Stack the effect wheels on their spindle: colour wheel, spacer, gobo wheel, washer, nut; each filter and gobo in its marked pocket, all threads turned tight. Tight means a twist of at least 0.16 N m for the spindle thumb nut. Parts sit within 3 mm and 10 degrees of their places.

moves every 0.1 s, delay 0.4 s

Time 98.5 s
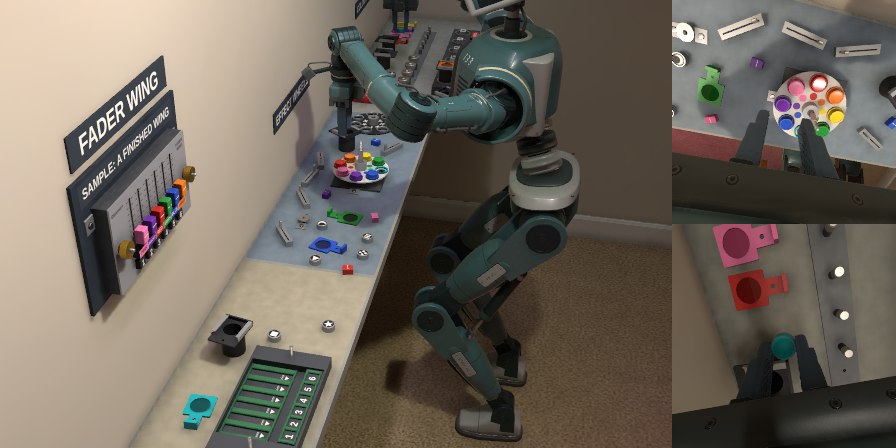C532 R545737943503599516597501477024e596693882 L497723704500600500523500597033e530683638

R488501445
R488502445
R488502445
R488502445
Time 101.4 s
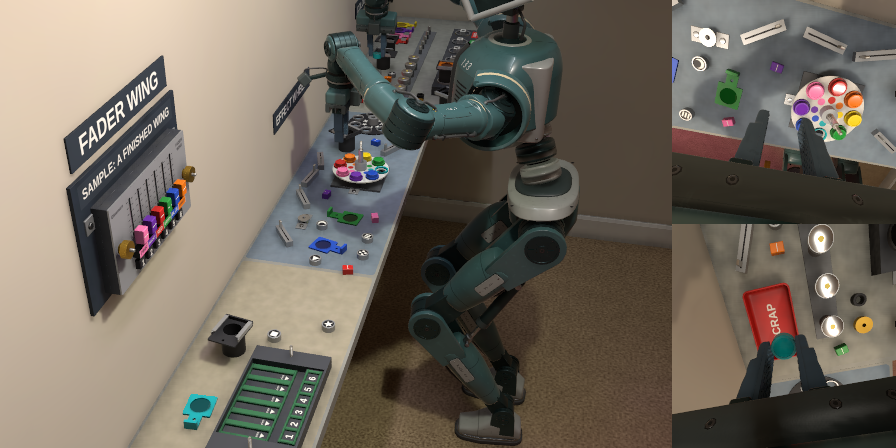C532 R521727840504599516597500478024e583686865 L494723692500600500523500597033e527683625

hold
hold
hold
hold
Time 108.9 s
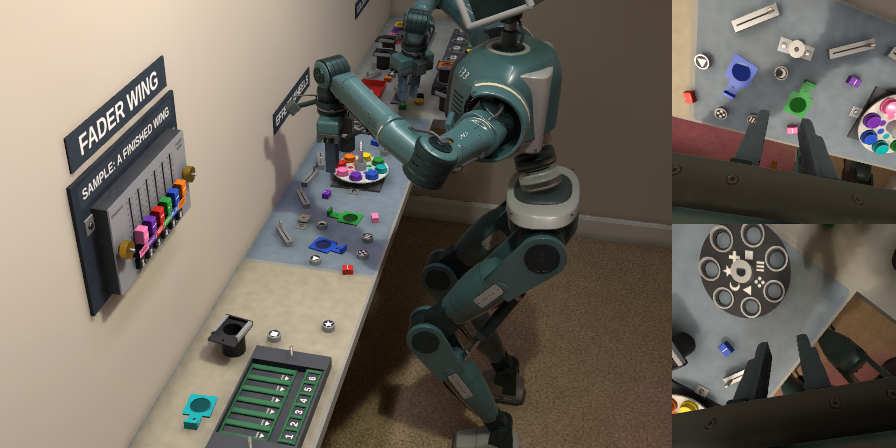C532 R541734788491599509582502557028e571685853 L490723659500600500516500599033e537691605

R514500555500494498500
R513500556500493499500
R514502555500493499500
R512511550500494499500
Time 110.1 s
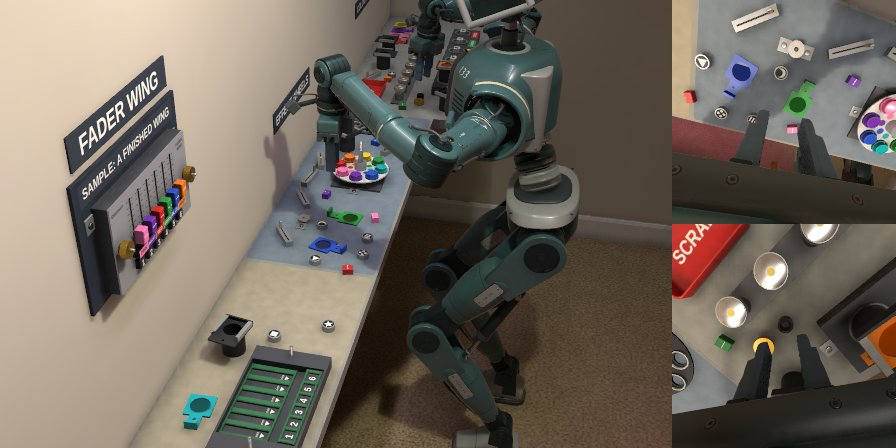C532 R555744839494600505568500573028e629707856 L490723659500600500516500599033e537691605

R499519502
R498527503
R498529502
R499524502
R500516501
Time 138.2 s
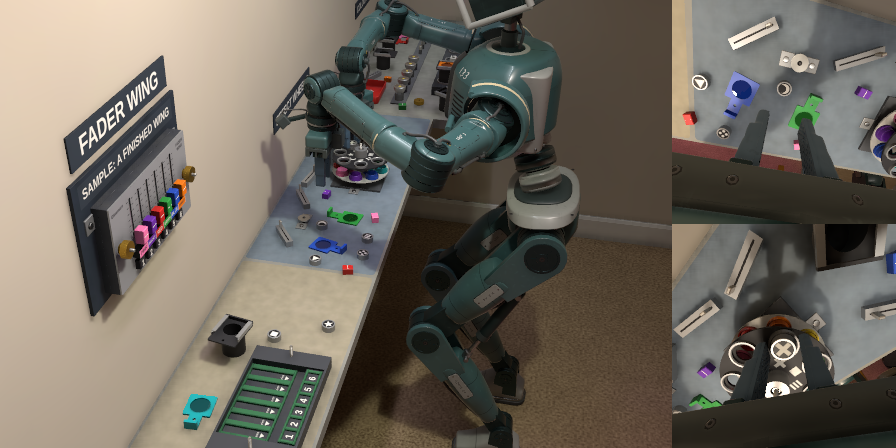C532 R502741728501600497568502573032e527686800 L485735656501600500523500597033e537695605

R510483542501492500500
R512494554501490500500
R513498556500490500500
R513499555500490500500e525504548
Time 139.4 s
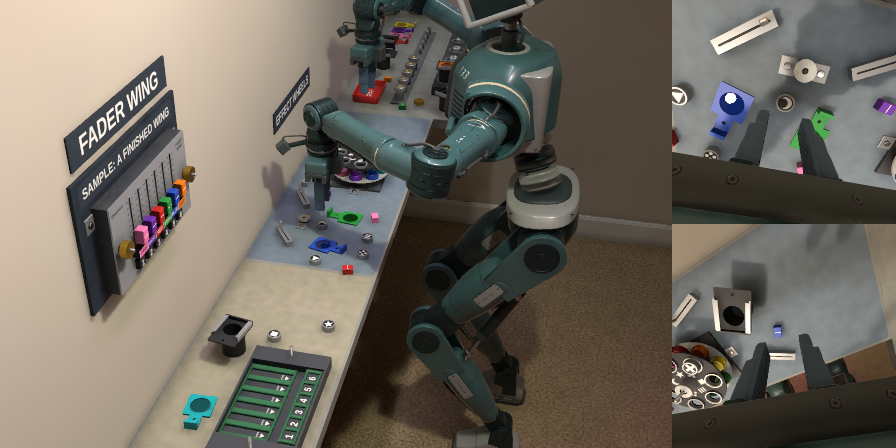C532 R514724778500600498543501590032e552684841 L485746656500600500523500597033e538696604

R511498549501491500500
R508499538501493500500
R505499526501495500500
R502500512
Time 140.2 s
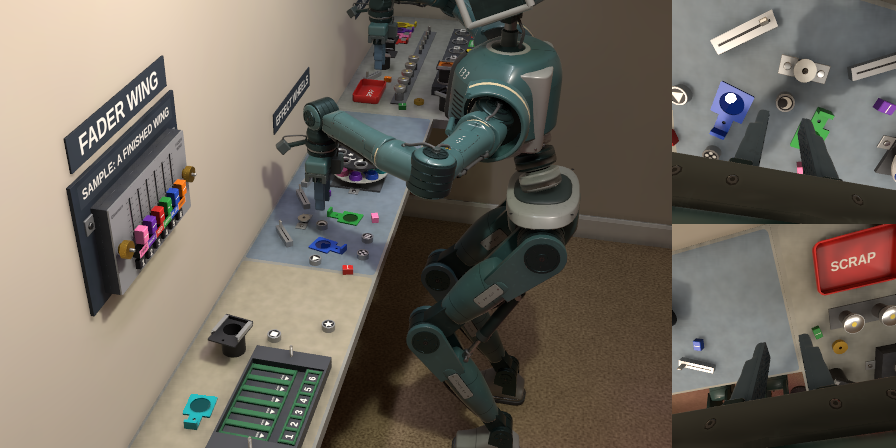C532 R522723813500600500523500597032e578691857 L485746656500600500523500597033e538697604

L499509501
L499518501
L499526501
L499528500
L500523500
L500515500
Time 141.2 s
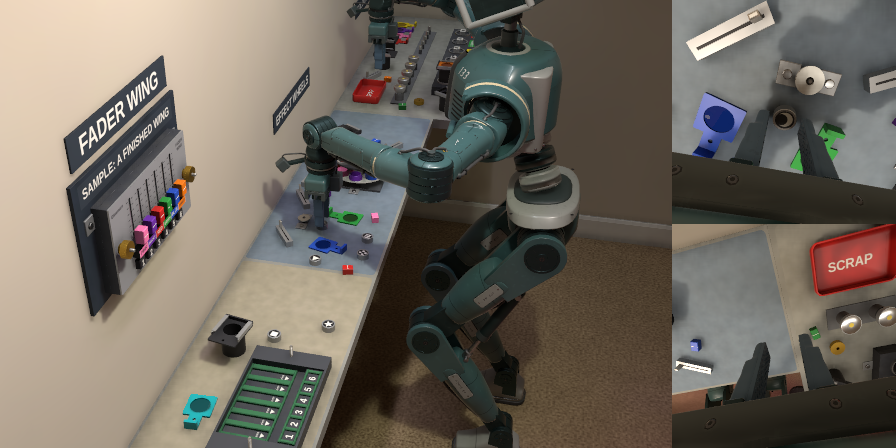C532 R522723813500600500523500597032e578691857 L484758657500600500523500597033e537699604

hold
hold
hold
hold
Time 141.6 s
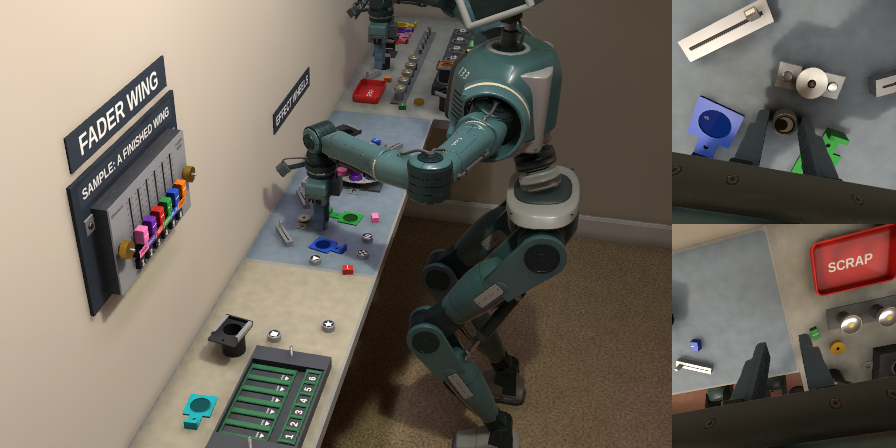C532 R522723813500600500523500597032e578691857 L484759657500600500523500597033e537699604

hold
L500491500
L500479500
L500464500
L501455502
L503453512e493483506
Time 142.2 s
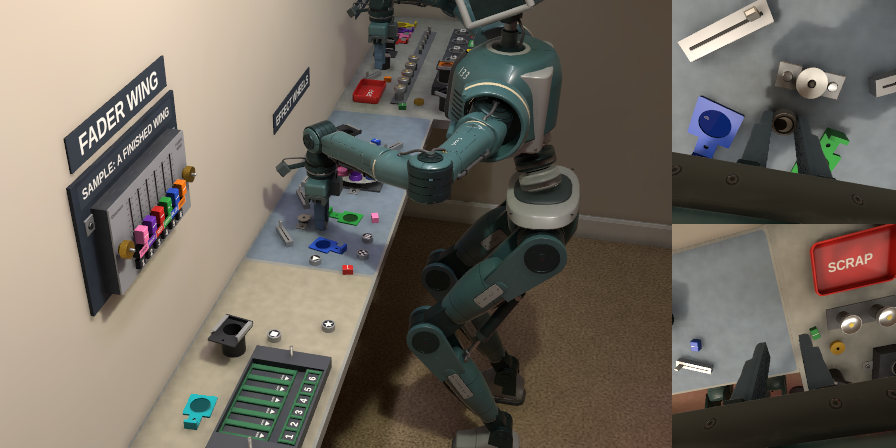C532 R522723813500600500523500597032e578691857 L484759657500600500523500597025e537699604

L506458525e487479510
L509473538e480482515
R500500500 L512489548e474484521
L513499553
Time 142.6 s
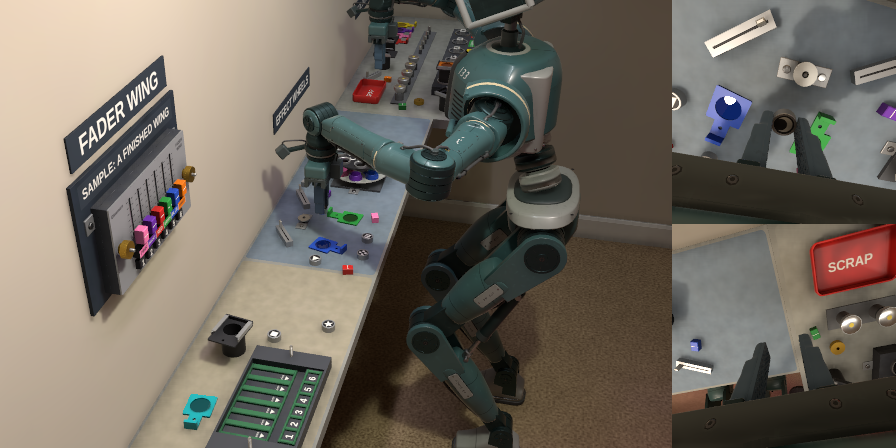C532 R522723813500600500523500597032e578691857 L484746657500600500523500597025e537697604

L513500555500500500500
L513501554
L513501554
L512502552e474485537
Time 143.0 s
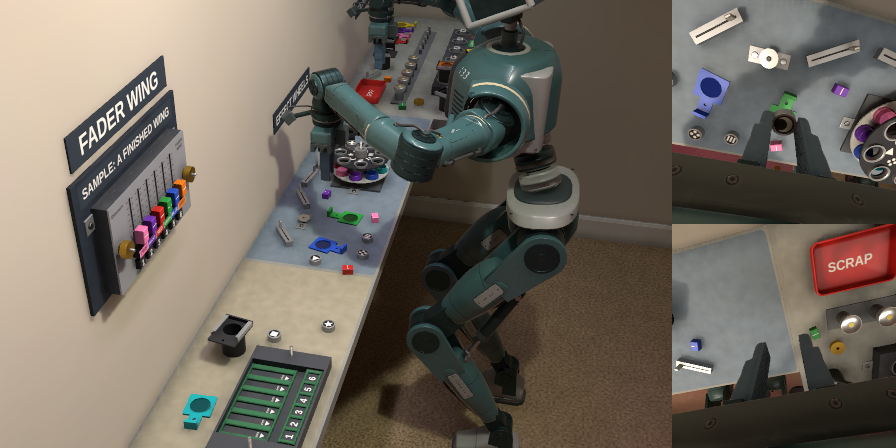C532 R522723813500600500523500597032e578691857 L489734674500600500523500597025e527688613

L510504546
L507510531
L504515515
L501511503
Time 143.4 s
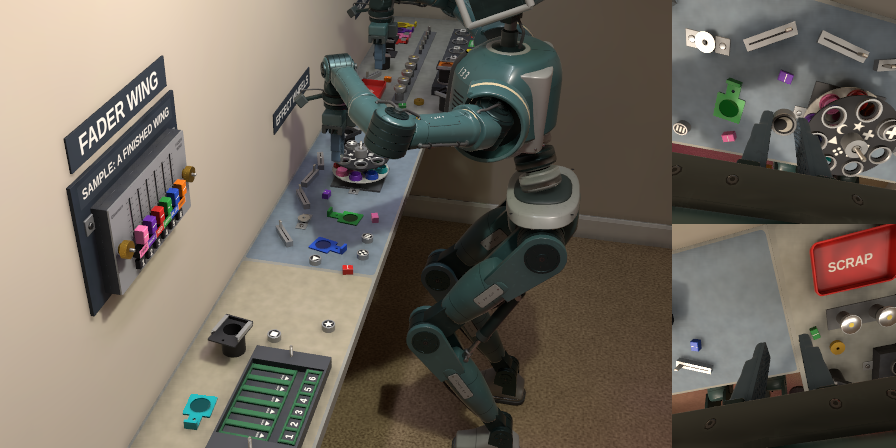C532 R522723813500600500523500597032e578691857 L494734697500600499523501597025e515682628

hold
hold
hold
L499504500
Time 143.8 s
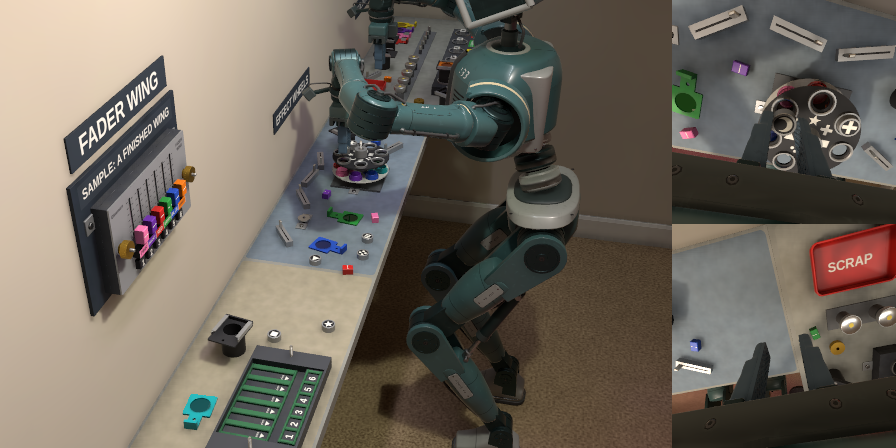C532 R522723813500600500523500597032e578691857 L497738708500600500523500597025e510681634

L499508500
L500510500
L500509500501500499500
L500508499502500498500
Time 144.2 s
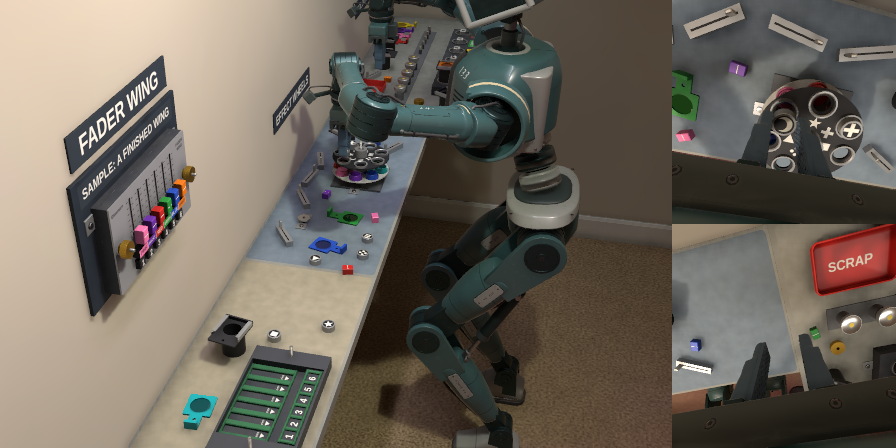C532 R522723813500600500523500597032e578691857 L497739708500600500523500597025e510682634

L500506499502500498500
L500503500
hold
L500501500
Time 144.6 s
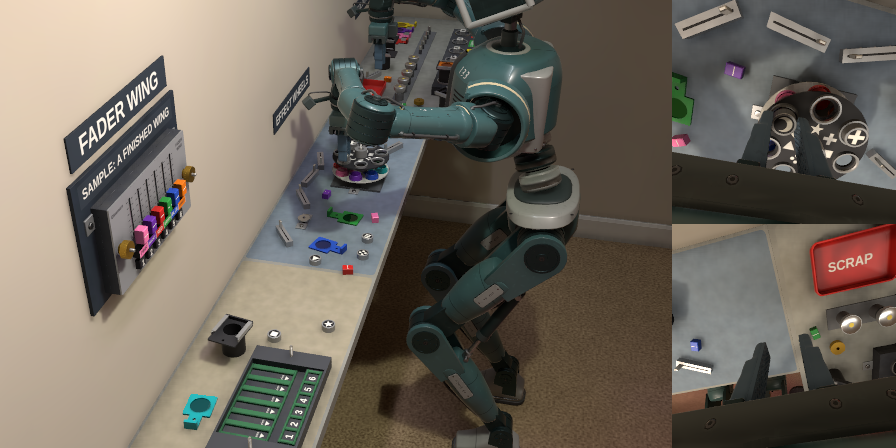C532 R522723813500600500523500597032e578691857 L497743708501600501523499597025e510683634

hold
hold
L500500500
L500500500500500499510
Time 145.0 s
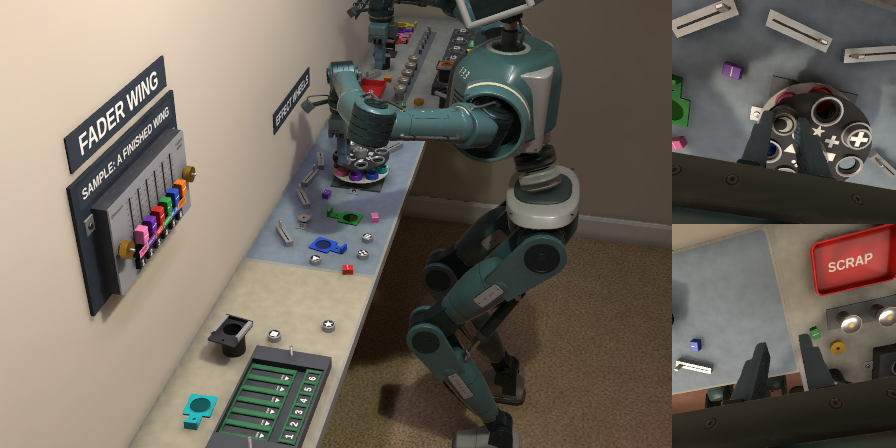C532 R522723813500600500523500597032e578691857 L497744708502600502523497597025e510685633

L500499500500500499508
L500499500500500500500
hold
L500499500
L500493500
L500484498
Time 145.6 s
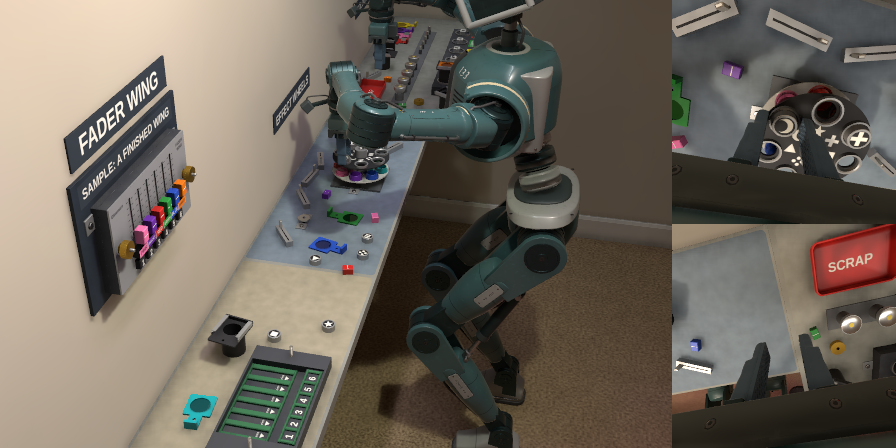C532 R522723813500600500523500597032e578691857 L497744708503600502523497597033e510685633

L503477488
L506476476e517492479
L508485463499500500500
L509494454499500501500
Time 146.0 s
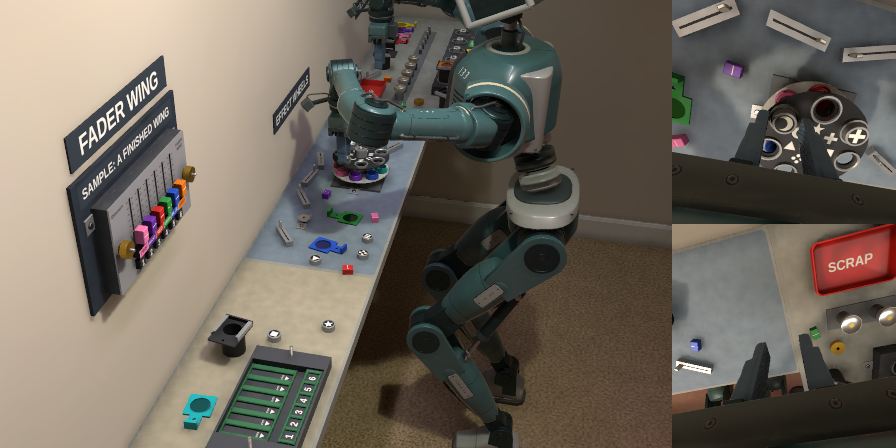C532 R522723813500600500523500597032e578691857 L497741708503600502523497597033e511684633

L510500450
L511500450
L511500451
L510500450499500501500
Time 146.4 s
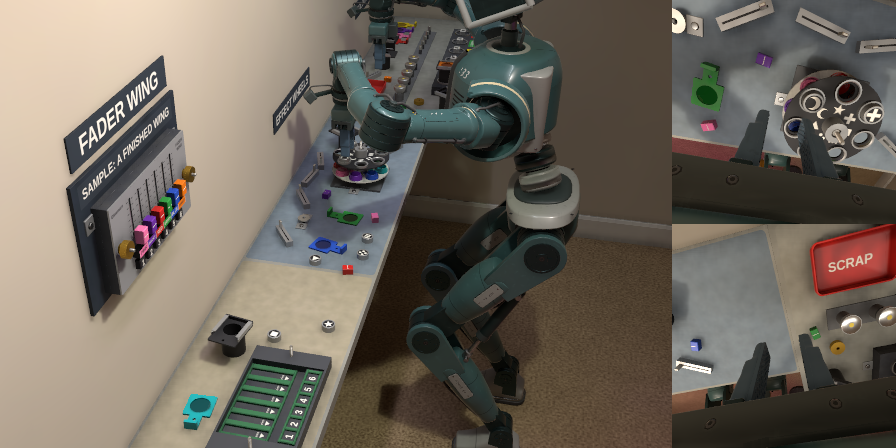C532 R522723813500600500523500597032e578691857 L500734694502600502523498597033e520684621

L510501450
L511501450
L510502450499500500500
L510505453
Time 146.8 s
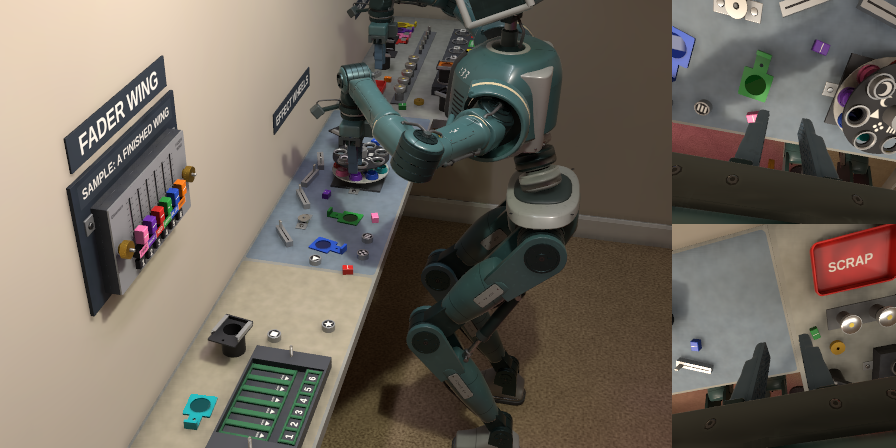C532 R522723813500600500523500597032e578691857 L504734673501600502523498597033e536692606

L508516462499500501500
L506527472e531520495
L503527485499500500500e518513498
L500519495e508506499
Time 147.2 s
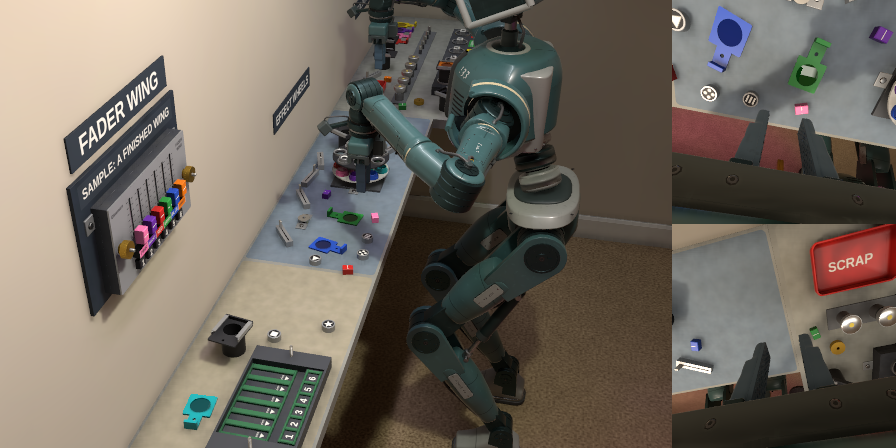C532 R522723813500600500523500597032e578691857 L508735654500600501523499597033e550700598

L499510500e502501500
hold
hold
hold
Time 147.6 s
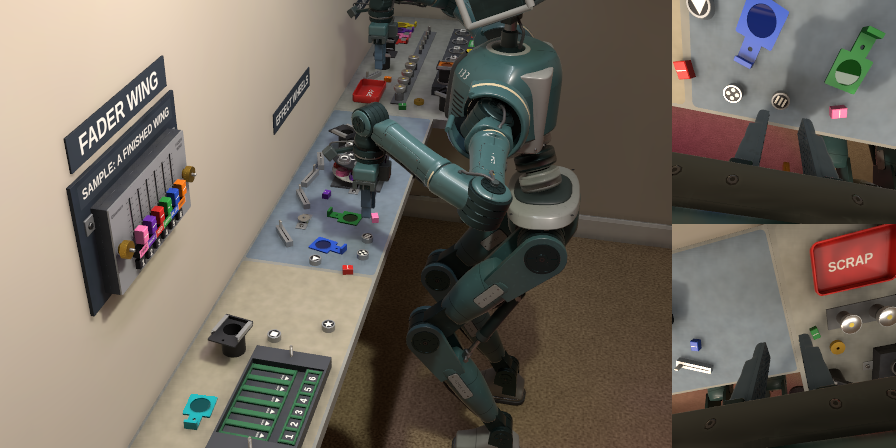C532 R522723813500600500523500597032e578691857 L510745644500600500523500597033e563708595

L500509498
L500518497
L501526497
L500527498
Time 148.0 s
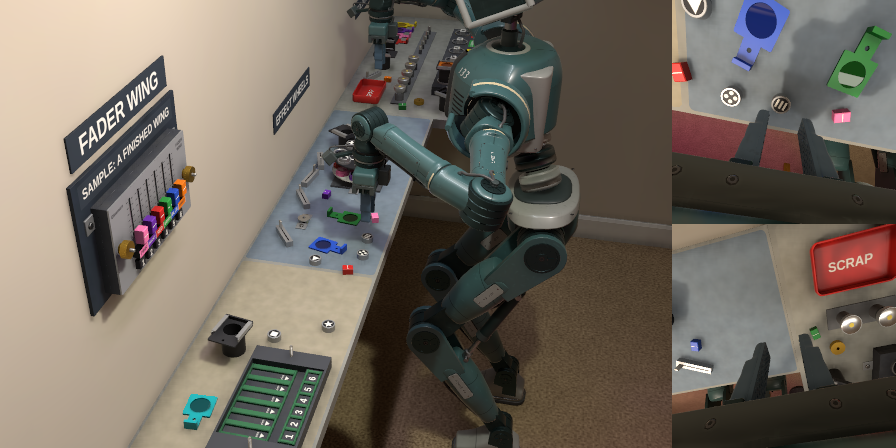C532 R522723813500600500523500597032e578691857 L510746644500600500523500597033e564708595

L500523499
L500516500
L500507500
L500502500
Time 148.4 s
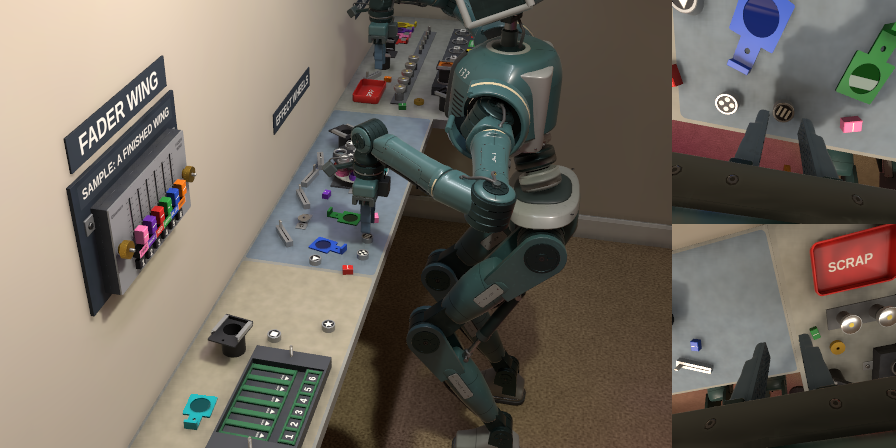C532 R522723813500600500523500597032e578691857 L510755643500600500523500597033e566709595

hold
L500500500500500500482
hold
hold
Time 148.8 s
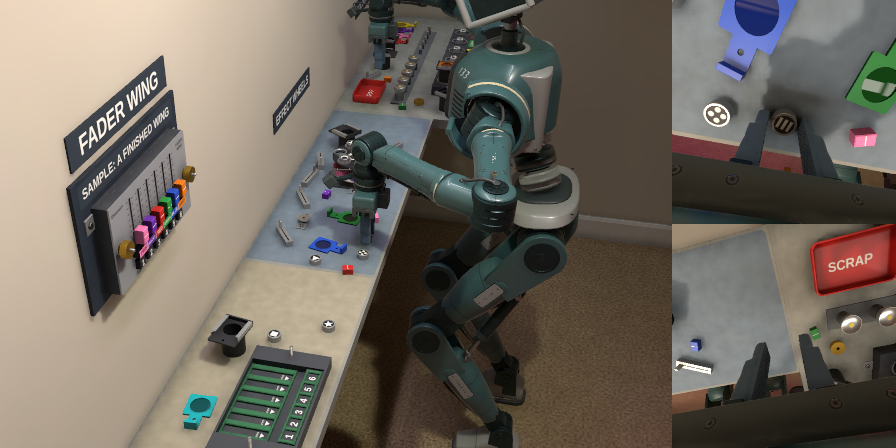C532 R522723813500600500523500597032e578691857 L510759643500600500523500597033e567709595

hold
hold
hold
L500491500
L500480500
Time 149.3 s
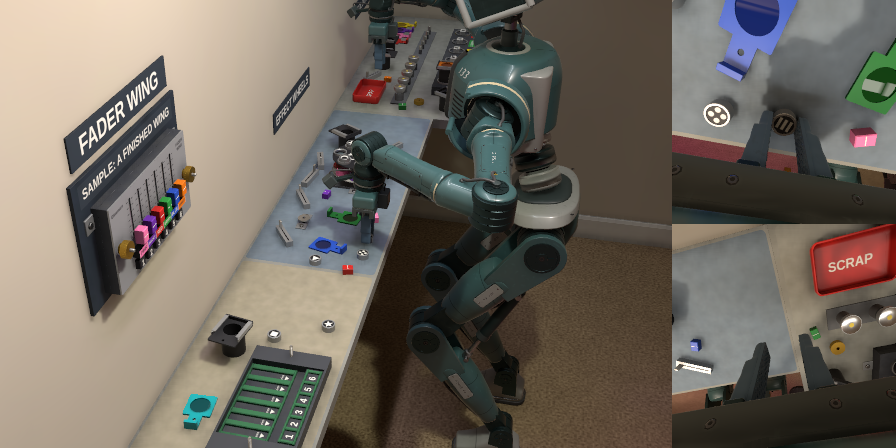C532 R522723813500600500523500597032e578691857 L510759643500600500523500597025e567709595

L500465500
L500455502
L502452512
L503458525
L505473540
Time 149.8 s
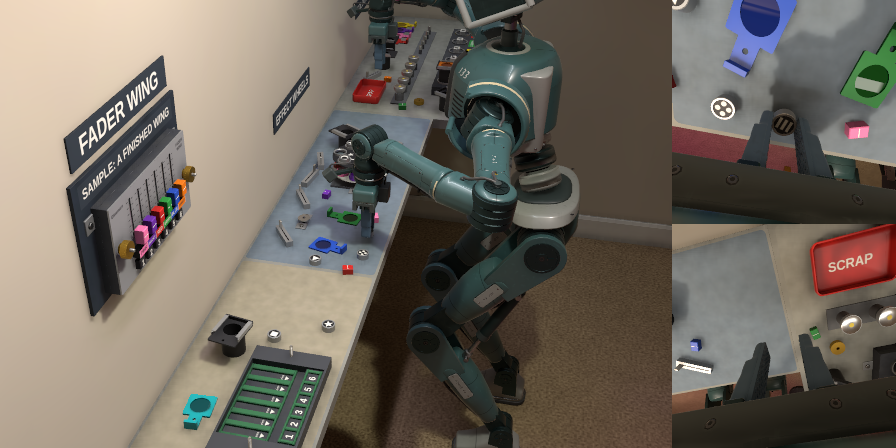C532 R522723813500600500523500597032e578691857 L510754643500600500523500597025e567709595

L507489550
L508498555
L507500555e456471521
L507501555
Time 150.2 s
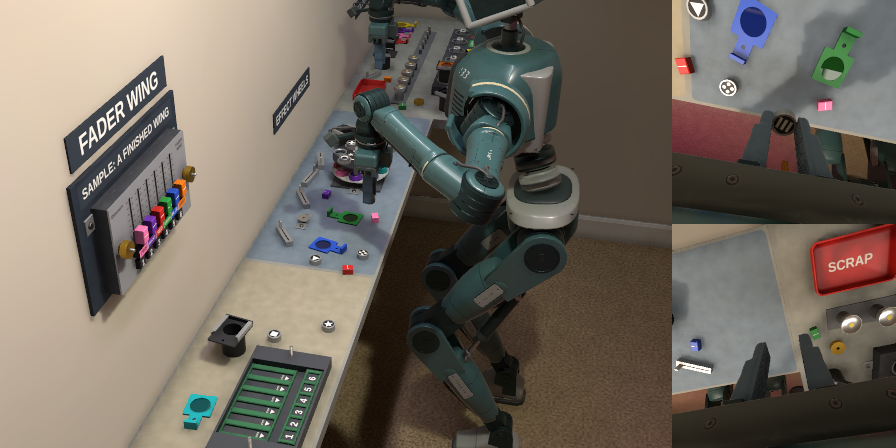C532 R522723813500600500523500597032e578691857 L511735653500600500523500597025e555703597

L507500555500500500500
L508501556
L507501556e457471545
L506501556e461474550
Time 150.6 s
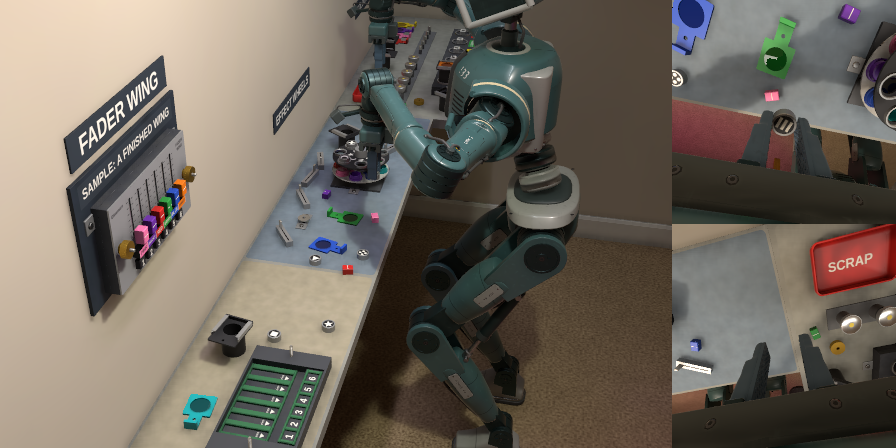C532 R522723813500600500523500597032e578691857 L514734675500600500523501597025e537691605

L506501556e465476554
L506502554e470482554
L505505549e477486551
L503510533e485496534
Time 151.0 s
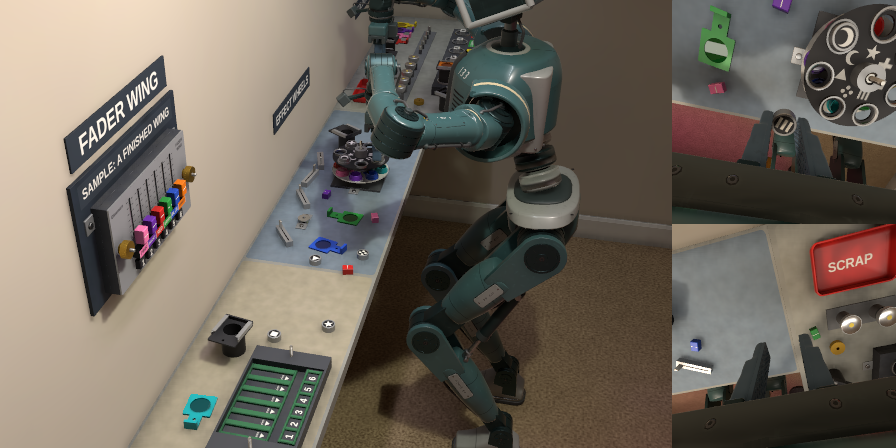C532 R522723813500600500523500597032e578691857 L517734699500600499523501597025e518679624

L501514516
L500511504
hold
hold
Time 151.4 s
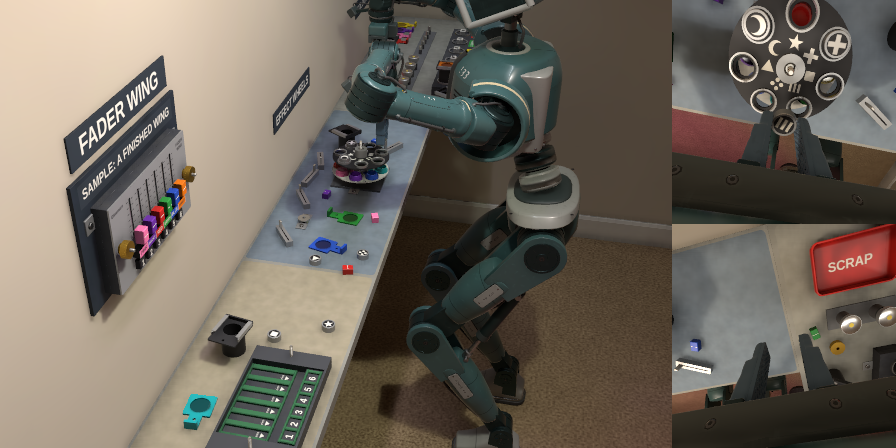C532 R522723813500600500523500597032e578691857 L520735717500600499523501597025e510674641

hold
L499504501
L499509502
L499510501499499501500
L500509500
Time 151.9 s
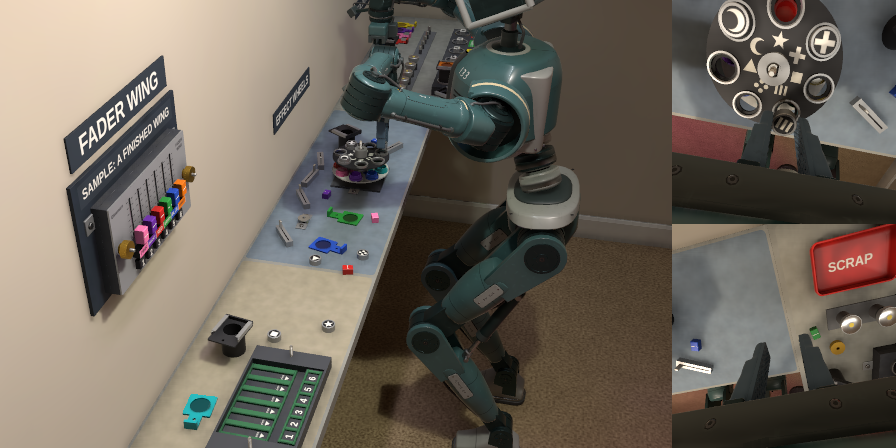C532 R522723813500600500523500597032e578691857 L520739719500600500523500597025e508675645

L500507500500500502500
L500506500500500503500
L500504500
hold
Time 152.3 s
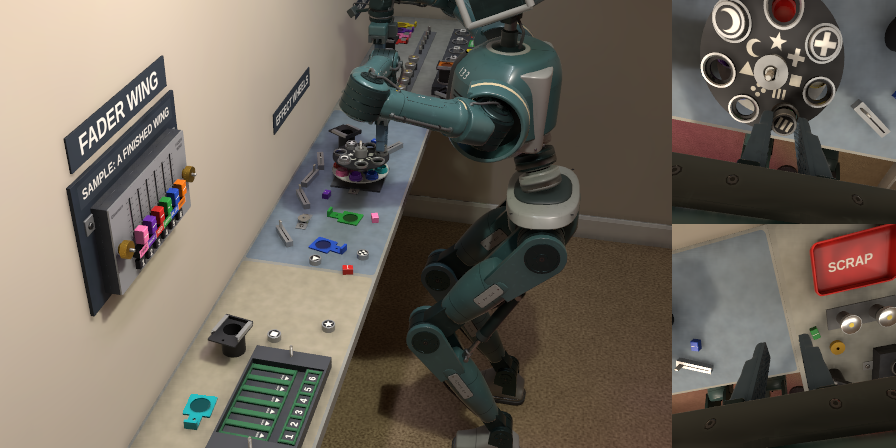C532 R522723813500600500523500597032e578691857 L520742719499600499523501597025e507676646

hold
L500500500
L500500500500500499510
L500500500500500499508
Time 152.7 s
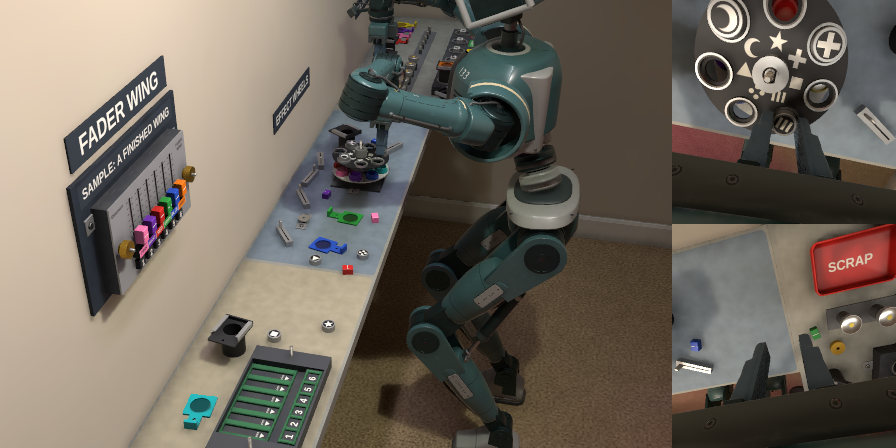C532 R522723813500600500523500597032e578691857 L520744719496600499522502597025e506676647

hold
hold
L500498500
L500491499
L500482499
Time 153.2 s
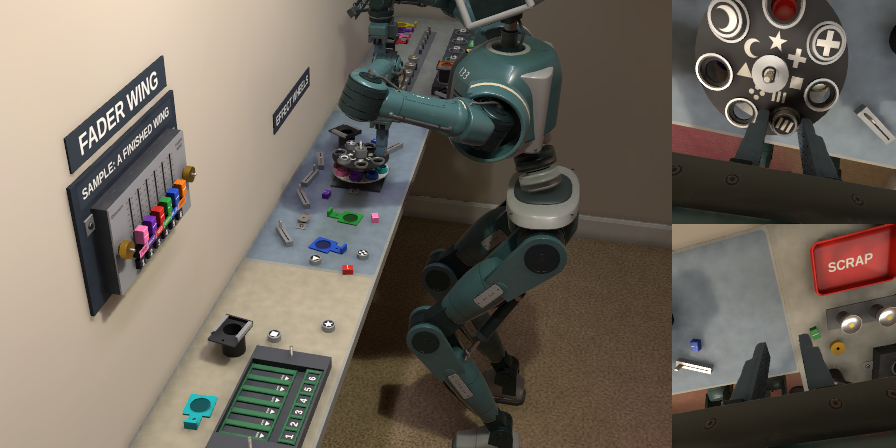C532 R522723813500600500523500597032e578691857 L520744719497600499522501597035e506676647

L498471496
L496465489e513486485
L490474474500498500500
L484488459500497500500
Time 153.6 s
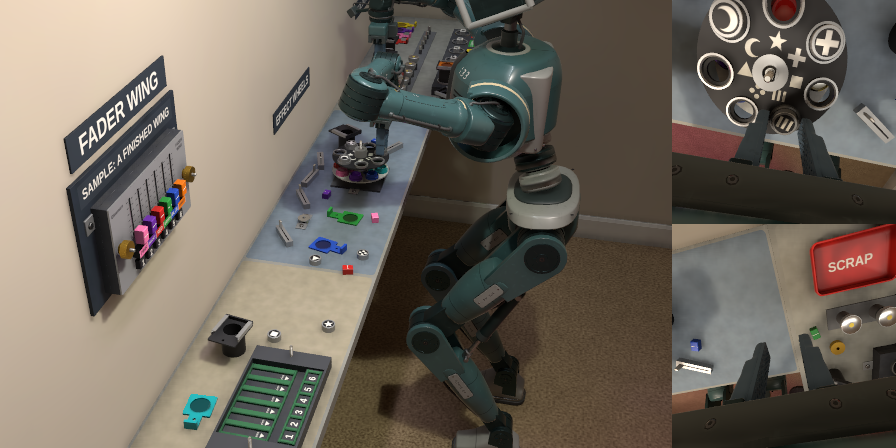C532 R522723813500600500523500597032e578691857 L520742719497600499522501597033e507676647

L481498451500496499500
L481501450500496499500
L481501451500496500500e529521458
L481500451500496500500e532518462
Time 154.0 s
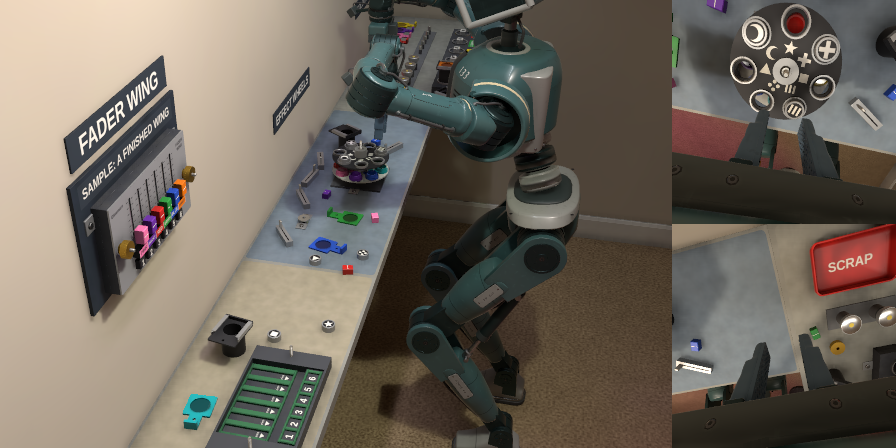C532 R522723813500600500523500597032e578691857 L517730712497600499521501598033e513674634

L480500451500496500500
L481500452499497500500
L480500452499497500500
L480500451500496500500
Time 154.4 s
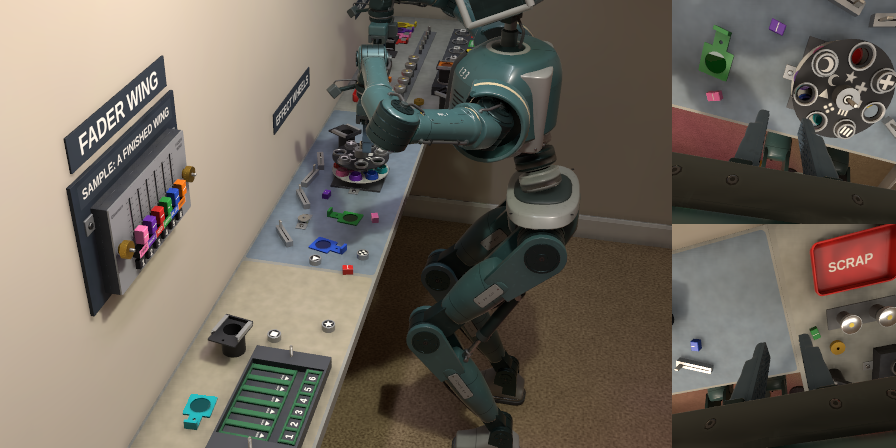C532 R522723813500600500523500597032e578691857 L508730691498600500515500599033e525683615

L480500451500496499500
L480500451500496500500
L480500451499496500500
L481500451499496500500
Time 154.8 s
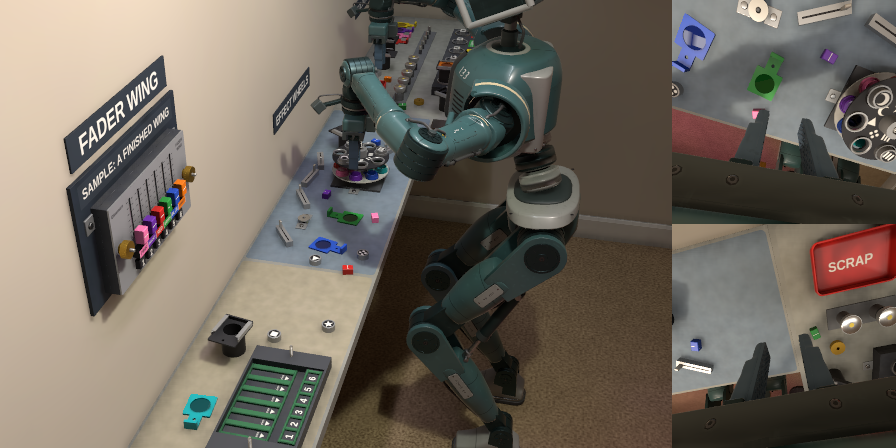C532 R522723813500600500523500597032e578691857 L500730670498600500510500599033e537692605

L480499451500496500500
L480500451500496500500
L480505452499496500500
L481512456499496500500
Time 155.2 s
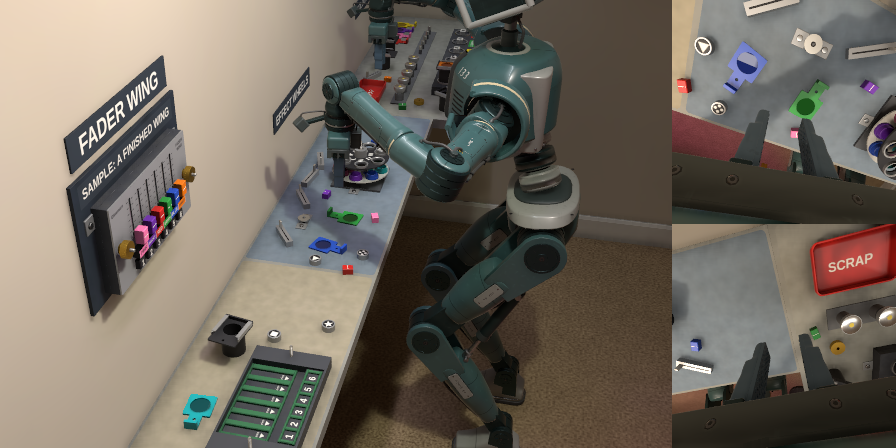C532 R522723813500600500523500597032e578691857 L492730650499600500504500600033e545698600

L486525468
L491535481500499500500
L496533492
L498523497
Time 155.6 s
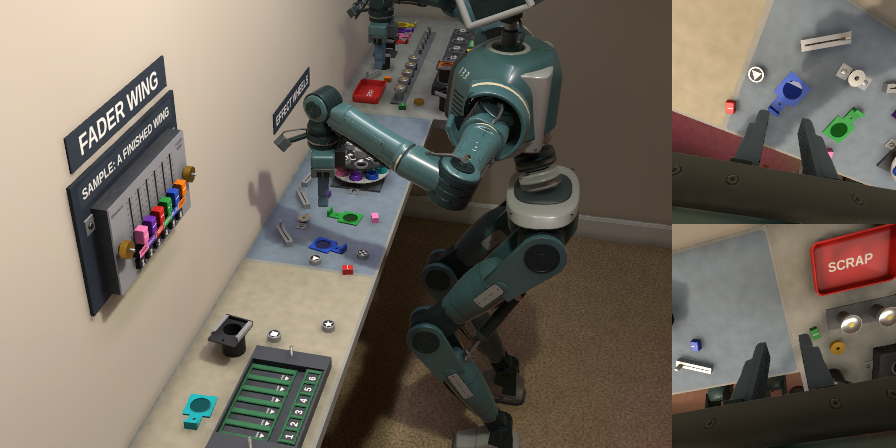C532 R522723813500600500523500597032e578691857 L485731632500600500499500600033e548700599

L499511500
L500503501
L500500501
hold
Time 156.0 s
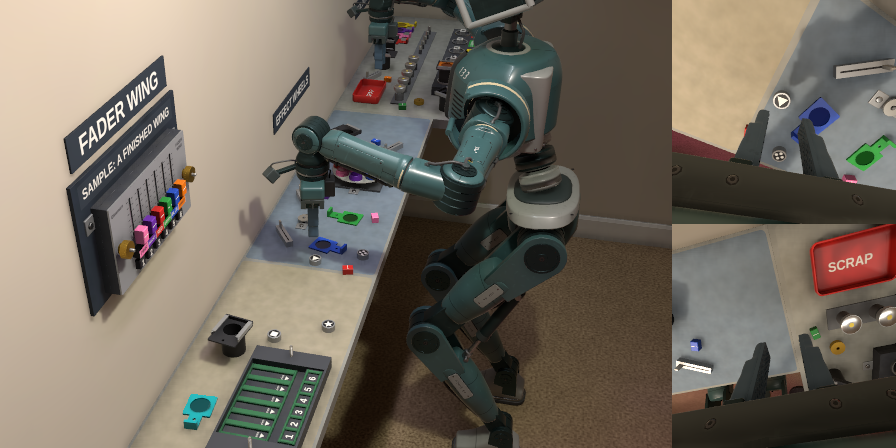C532 R522723813500600500523500597032e578691857 L481744622500600500497500600033e551702598

hold
L500500500500497500500
L500500500500493500500
L500500500500489500500
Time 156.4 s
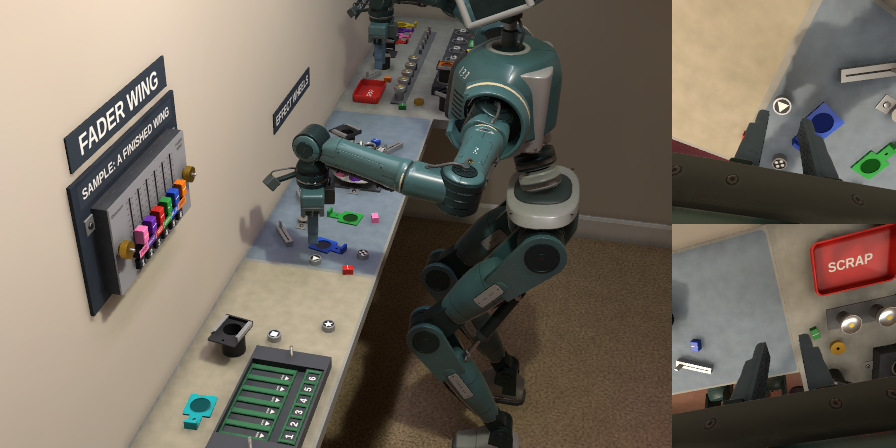C532 R522723813500600500523500597032e578691857 L481746622500600500497500600033e551702598

L501500500500485500500
L501501500500483500500
L501501500500482500500
L500501500500481500500
L500500499500481500500
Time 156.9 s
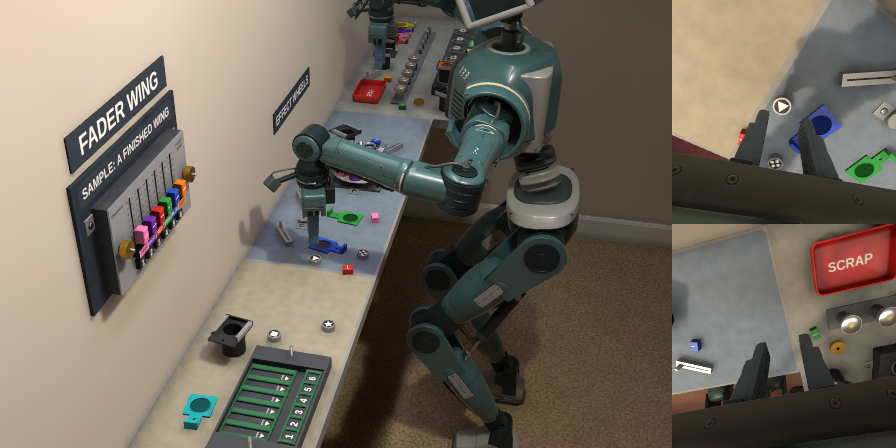C532 R522723813500600500523500597032e578691857 L481746622500600500485500599033e551702598

L500500499500482500500
L501501500500482500500
L501501500500482500500
L500501500500482500500
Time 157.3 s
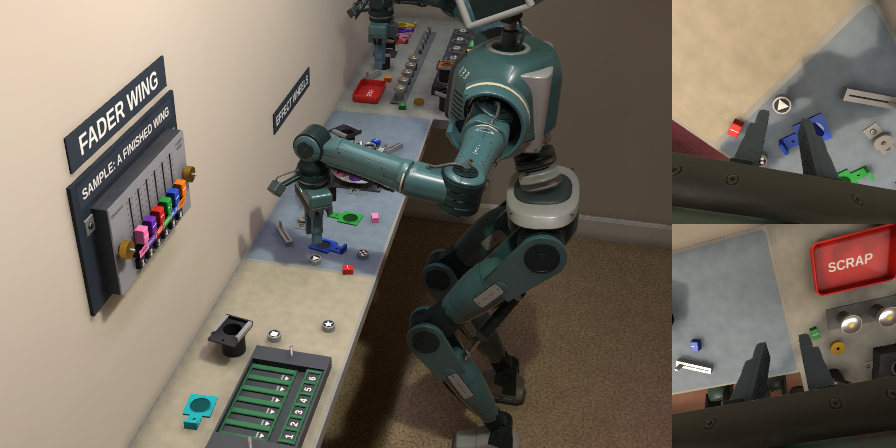C532 R522723813500600500523500597032e578691857 L481746622500600500460500592033e551702598

L500500500500481500500
L500501500501481500500
L501501500501481500500
L501501499500482499500
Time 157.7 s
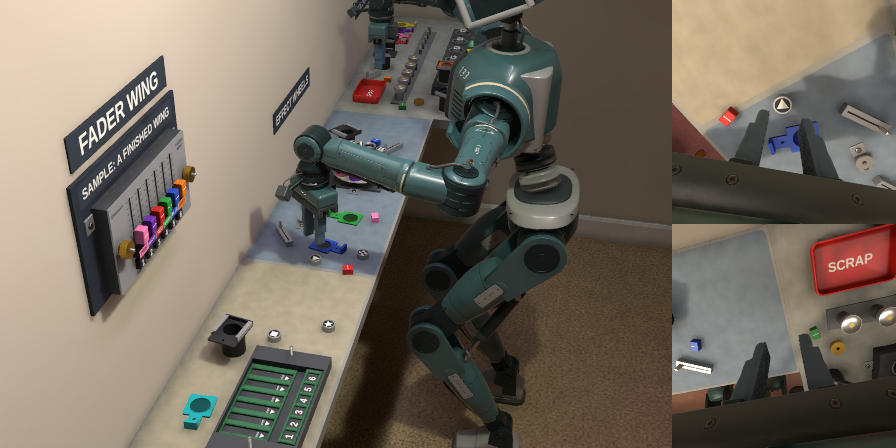C532 R522723813500600500523500597032e578691857 L482746622500600500437500578033e552702598

L500501500500482500500
L500501500500482500500
L501501500500482500500
L501502500500483500500
